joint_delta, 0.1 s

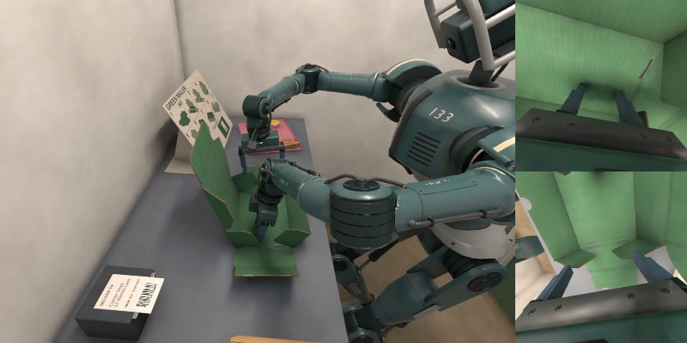R joints 86 33 -88 90 -87 94 -33, 471 -141 103, -13 -1 -99, 99 1 -13, 109. L joints 91 17 -113 91 80 -65 79, 487 42 16, 19 0 -98, -1 100 0, 55. Torso joints 338. Base. Camera 505 595 615, -2 -81 -58, -100 1 2

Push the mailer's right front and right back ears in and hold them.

R489515492542473474526498 L491500496493498508496499 T499 B500500500
